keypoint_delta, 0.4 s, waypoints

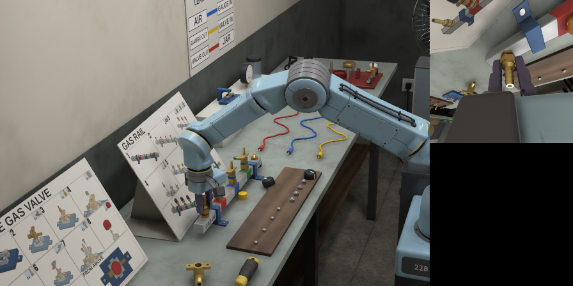R -77 851 1555, -1 100 -1, 71 1 71, 22. Base. Camera 925, -2 39 92, 100 5 0

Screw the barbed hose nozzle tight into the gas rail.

R497499509510500532491500469 B500500500
